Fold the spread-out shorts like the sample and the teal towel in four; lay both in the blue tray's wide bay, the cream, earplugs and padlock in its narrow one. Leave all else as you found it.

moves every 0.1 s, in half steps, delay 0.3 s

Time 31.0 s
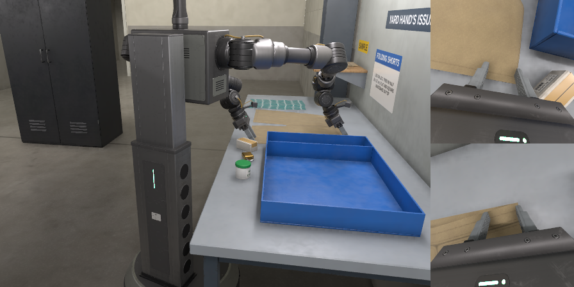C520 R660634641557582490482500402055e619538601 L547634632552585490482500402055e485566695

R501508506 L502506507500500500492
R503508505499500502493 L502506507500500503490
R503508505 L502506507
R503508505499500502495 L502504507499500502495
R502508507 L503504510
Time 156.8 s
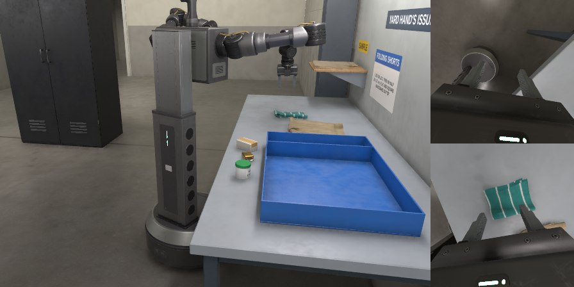C520 R609590743511595529598495480070e617517666 L499587848500600501599500517069e442498858

hold
R500500500
B500500501
B500500508
B500500520
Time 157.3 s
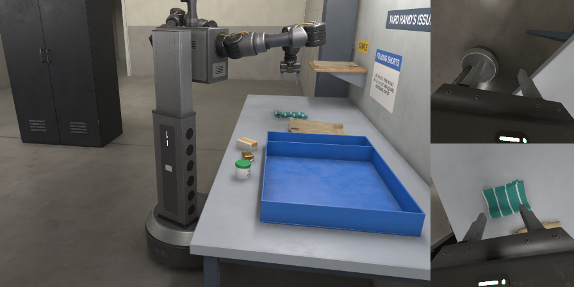C520 R610588743510595529598495480070e617518664 L499587848500600500599500517069e442498858

B500500536
R496498505 L495500503 B500500549
B500500560
R496498505 B500500568
L498500499 B500500574
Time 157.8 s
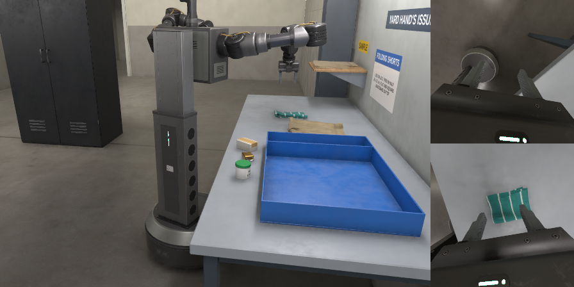C520 R607588756508595530599495489070e621518678 L487587850500600501597500526069e429498855

L498500499 B500500575
B500500574
B500500569
B499500562
B499500551
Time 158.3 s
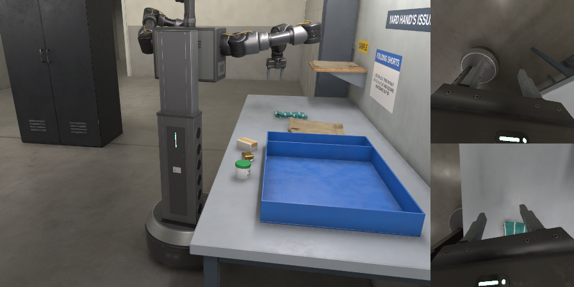C520 R590588796499595531598495518070e626517721 L448587851500600500585500552069e394498841

R502500497 B500500540
L503498500 B500500525
L504500501 B499500511
R504500498 B494500502
R504500495 L504498498 B485500499
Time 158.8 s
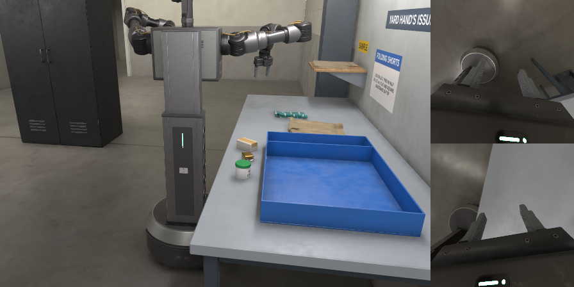C520 R577588813494595530594495533070e623517749 L428587847500600500576500565069e374498827

B474500499
B463500500
B454500501
B445500501
B440500501
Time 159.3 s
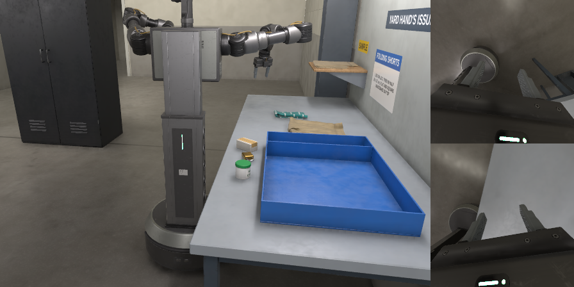C520 R577588803494595530594496532070e622518738 L428587838500600500577500564069e374498817

B435500500
B432500499
B431500499
B432500499
B435500499
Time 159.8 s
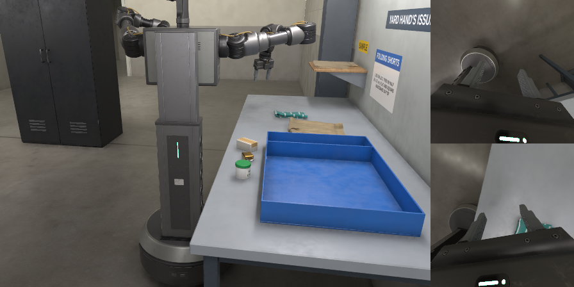C520 R573588771494595531594495532070e619518706 L425587806500600500577500564069e370498785

B441500499
B446500499
B454500499
L500502503 B464500499
B474500499
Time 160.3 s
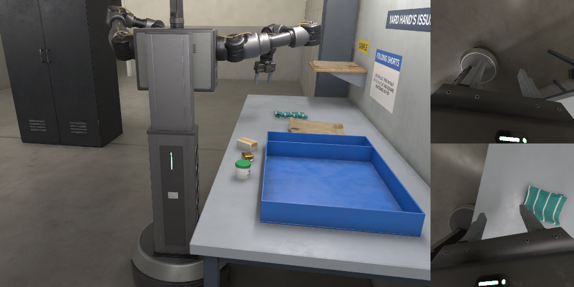C520 R570588737494595531595495532070e615518673 L421587772500600501577500564069e367498753

B485500500
B495500499
B500500493
B500500484
B500500474
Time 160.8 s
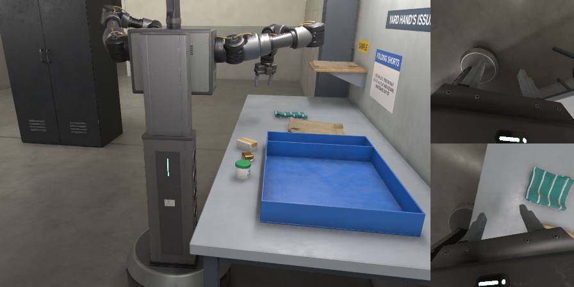C520 R568588724494595531595495532070e614518661 L420587760500600501577500564069e365498741

B500500467
B500500459
R501500498 L503500500 B500500452
B500500445
R501500498 L502500501 B500500439
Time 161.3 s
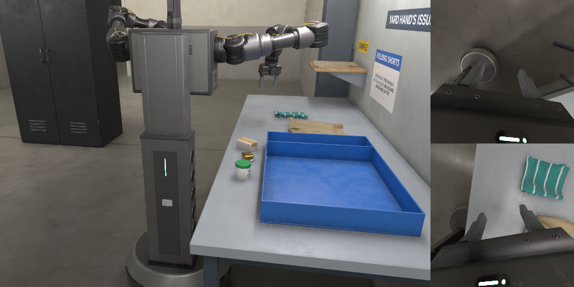C520 R577588714497595531597495523070e616517645 L432587763500600501583500556069e376498749

B500500433
L501498498500502500500 B500500428
B500500423
L501500498 B500500420
B500500418
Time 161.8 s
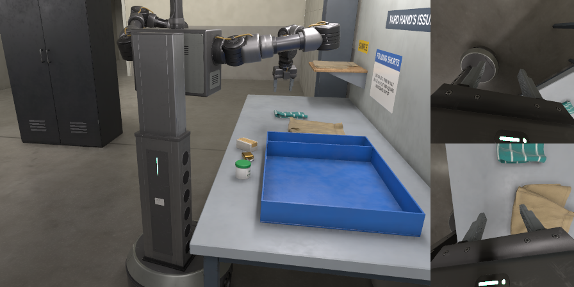C520 R592588684504595531600495500070e615518608 L463587765500600500593500536069e405498764

B500500415
R500500497 B501500416
B501500415
B500500417
B500500418
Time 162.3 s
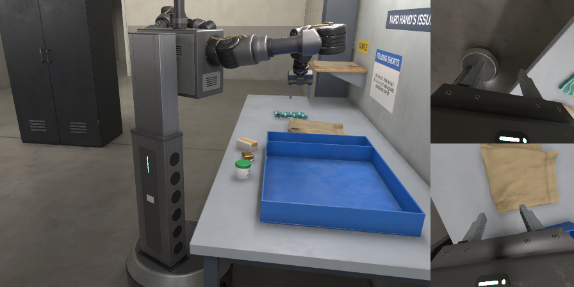C520 R602588640513595528595495470070e600518561 L504587756500600500600500505069e448498773

B500500420
B500500424
B500500429
L499500502 B500500436
R500498503 B500500442
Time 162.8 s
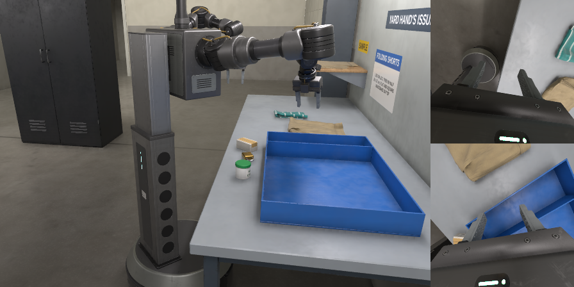C520 R598588596521595523582495443070e573518521 L538587737500600500597500476069e490498769

B500500448
B500500455
B500500463
R500500503 L499500502 B500500471
B500500479
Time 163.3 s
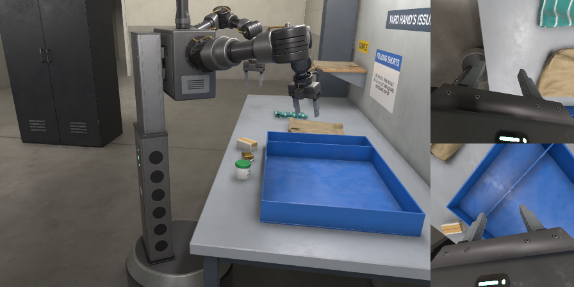C520 R588588568525595518569495428070e548518500 L558587718500600500590500456069e517498759

L498500503 B500500489
R500498503 L498500503500498500500
hold
hold
hold
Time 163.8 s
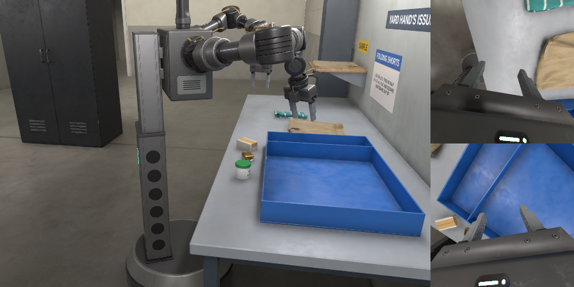C520 R583588559527595516564495423070e539518494 L563587711500600500587500451069e525498755

L500500500
hold
hold
R504508534497494500492 L514508496501496498492
R509516569494486501500 L529516492500494497500
R513522590493482502500 L539522490501492496500
